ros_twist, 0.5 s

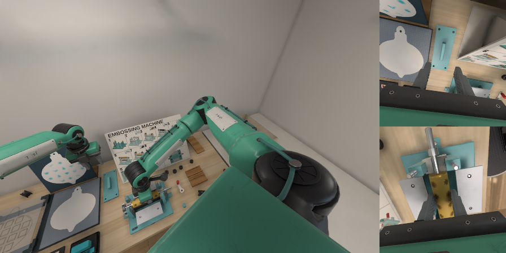R 434 -96 89, 0 0 -100, -95 32 0, 31. L 693 21 190, 1 -1 -100, -29 -96 0, 47. Base. Camera 118 -59 751, 54 -52 -66, -69 -73 0

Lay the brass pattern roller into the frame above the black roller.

right_twist: {linear: {x: 0.001, y: 0.000, z: -0.002}, angular: {x: 0.00, y: 0.00, z: 0.00}}
right_gripper: {position: 0.041}
left_twist: {linear: {x: -0.005, y: 0.007, z: 0.021}, angular: {x: 0.00, y: 0.00, z: 0.00}}
left_gripper: {position: 0.047}
cmd_vel: {linear: {x: 0.000, y: 0.000}, angular: {z: 0.000}}
